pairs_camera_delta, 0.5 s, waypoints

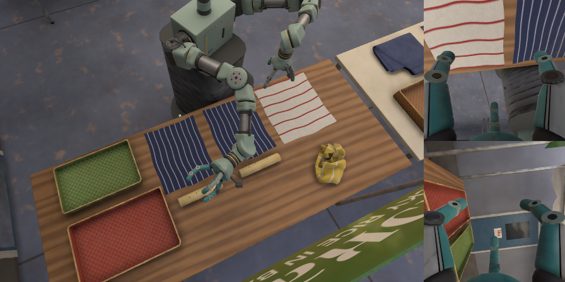R -42 177 901, -72 61 -32, -36 -73 -58, 103, tips 0 -61 147, 50 29 147, -50 29 147. L 313 -319 1191, -1 37 93, -68 68 -27, 142, tips 0 82 147, 71 -41 147, -71 -41 147. Base. Camera 1203, 1 -37 -93

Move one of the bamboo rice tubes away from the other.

R: position x=+41 y=+38 z=+2 rotation rx=+16.4 ry=-15.7 rz=-7.2 grip=-14 thumb thumb_x=+0 thumb_y=+6 thumb_z=+0 index index_x=-5 index_y=-3 index_z=+0 middle middle_x=+5 middle_y=-3 middle_z=+0 | L: position x=+0 y=+0 z=+0 rotation rx=+0.1 ry=+0.0 rz=+0.0 | base forward=+0 left=+0 turn_left=+0.0
